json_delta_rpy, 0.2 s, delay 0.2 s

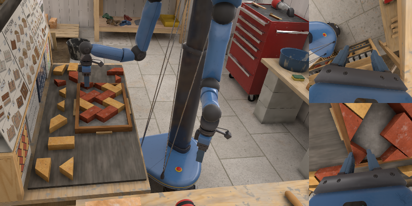R 416 -406 68, 1 2 -100, 64 77 2, 38. L 473 442 91, 0 0 -100, 95 30 0, 66. Base. Camera 1415 831 971, -68 -49 -54, -63 77 10

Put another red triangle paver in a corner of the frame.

{"right": {"position": {"x": -0.3, "y": -0.2, "z": 0.0}, "grip": 0.52}}
